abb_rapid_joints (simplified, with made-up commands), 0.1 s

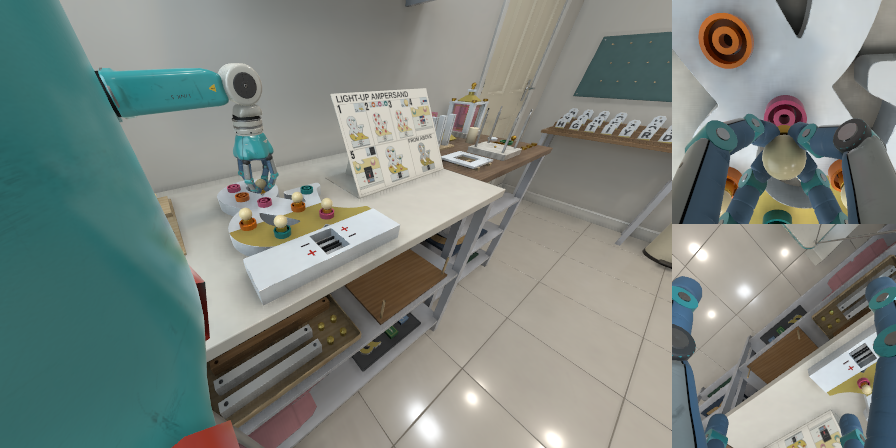R joints 99 16 -53 88 98 -109 5, 351 47 383, 0 0 -100, 0 100 0, 126, tips 0 -73 123, 72 0 123, 0 72 123, -72 0 123. L joints -10 65 9 101 -115 92 42, 302 582 83, 1 1 -100, 77 63 1, 13, tips 0 13 121, 13 0 121, 0 -13 121, -14 0 121. Torso joints 527. Base. Head 52 34. Camera 131 69 319, 51 65 -57, 78 -62 0
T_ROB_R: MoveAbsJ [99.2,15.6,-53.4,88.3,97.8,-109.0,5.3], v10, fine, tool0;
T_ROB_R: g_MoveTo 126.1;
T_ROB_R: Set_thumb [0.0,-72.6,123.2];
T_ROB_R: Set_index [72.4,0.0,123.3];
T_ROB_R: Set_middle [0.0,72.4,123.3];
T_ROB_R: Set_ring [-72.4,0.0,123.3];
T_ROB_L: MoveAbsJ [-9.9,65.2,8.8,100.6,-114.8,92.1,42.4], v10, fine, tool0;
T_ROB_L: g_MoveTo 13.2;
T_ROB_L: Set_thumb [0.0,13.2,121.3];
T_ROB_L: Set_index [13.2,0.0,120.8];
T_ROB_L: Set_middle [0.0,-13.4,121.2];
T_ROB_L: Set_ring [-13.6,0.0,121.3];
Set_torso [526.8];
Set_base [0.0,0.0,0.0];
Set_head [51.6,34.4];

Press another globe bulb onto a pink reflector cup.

T_ROB_R: MoveAbsJ [99.2,15.6,-53.4,88.4,97.9,-109.0,5.3], v10, fine, tool0;
T_ROB_L: MoveAbsJ [-9.5,63.7,6.6,98.6,-116.6,89.8,41.3], v150, fine, tool0;
T_ROB_L: g_MoveTo 0.0;
T_ROB_L: Set_thumb [0.0,-9.8,106.2];
T_ROB_L: Set_index [-18.8,-1.0,94.8];
T_ROB_L: Set_middle [-1.0,19.6,93.2];
T_ROB_L: Set_ring [20.4,-1.0,93.3];
Set_head [51.4,34.2];
